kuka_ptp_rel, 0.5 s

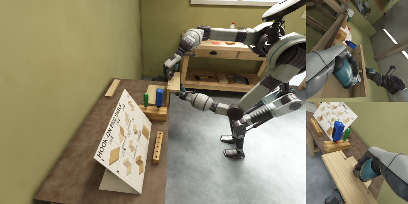R joints 121 14 -87 87 62 -66 49, 803 199 177, 0 1 -100, 87 50 1, 0, tips 20 54 151, 31 62 154, 10 62 153. L joints 50 3 -29 76 57 85 69, 737 144 111, 32 1 95, -24 -97 10, 0, tips 24 -46 133, 28 -67 136, 9 -56 77. Torso joints 377. Base. Camera 793 1188 727, 10 -77 -62, -99 -14 1

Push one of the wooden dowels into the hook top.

R: GRIP(0.2)
L: PTP_REL {A1 1.10, A2 0.39, A3 -0.44, A4 -0.40, A5 0.66, A6 0.48, A7 0.20}
